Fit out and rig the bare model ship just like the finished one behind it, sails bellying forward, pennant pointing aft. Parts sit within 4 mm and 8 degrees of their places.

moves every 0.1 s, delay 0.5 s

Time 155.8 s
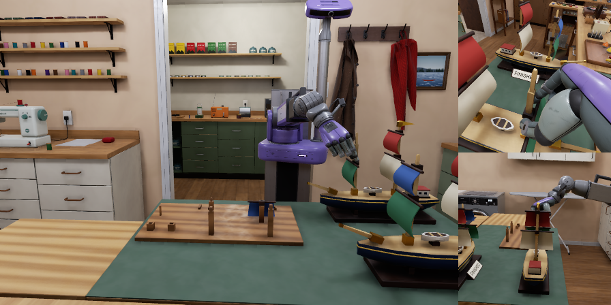C512 R594549482553584494490500401012t515526622i515569623m506536587r491531578l482532570e568513538

R471508498499519499500
R471509498499519500500
R471509498499519500500
R471509498499520500500
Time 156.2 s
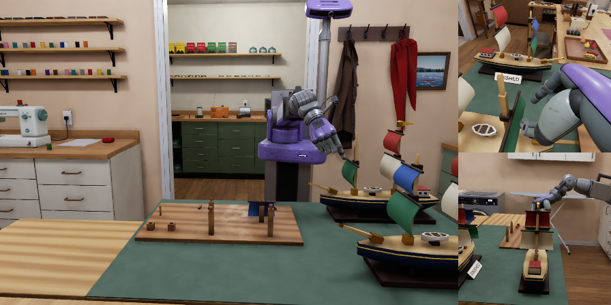C512 R583548481552584482470499405012t515526622i515569623m506536587r491532578l482532570e564514542

R472509498499520499500
R472510497499519499500
R472510497499519500500
R472509497499519500500
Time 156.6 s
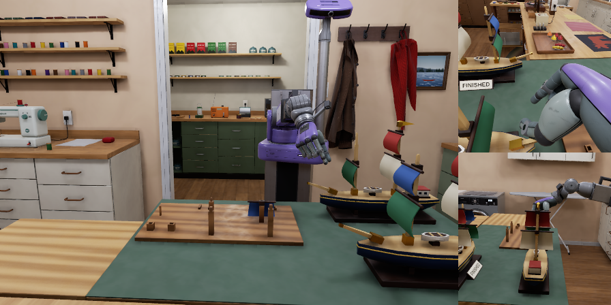C512 R571553479546583468445498417012t515526622i515569623m506536587r491532578l482532570e562518545

R472509497499520500500
R472509497500520500500
R472510497500520500500
R472510497499519500500
